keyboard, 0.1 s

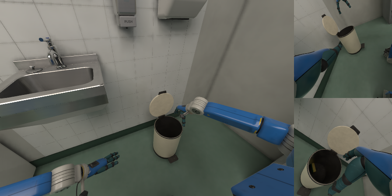R 225 537 501, 0 100 0, -22 0 98, 96, tips 15 -13 123, 22 105 124, 4 106 125. L -213 644 206, 15 99 -8, -45 0 -89, 28, tips 55 -104 75, 26 -141 101, 4 -153 102. Base. Head -8 36. Camera 1082, 0 59 81, 100 0 0

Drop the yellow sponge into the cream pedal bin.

esc
